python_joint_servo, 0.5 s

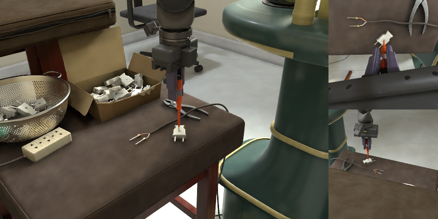R joints -64 45 27 124 -56 23 -54, 92 397 113, 0 0 -100, 20 -98 0, 14. Torso joints 513. Camera -411 885 464, 65 -58 -49, -68 -74 -2
arm.servo_j([-1.120, 0.787, 0.475, 2.173, -0.970, 0.404, -0.945])
arm.gripper.move(0.014)
torso.move(0.513)

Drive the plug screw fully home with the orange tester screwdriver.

arm.servo_j([-1.105, 0.797, 0.500, 2.169, -1.009, 0.420, -1.039])
arm.gripper.move(0.005)
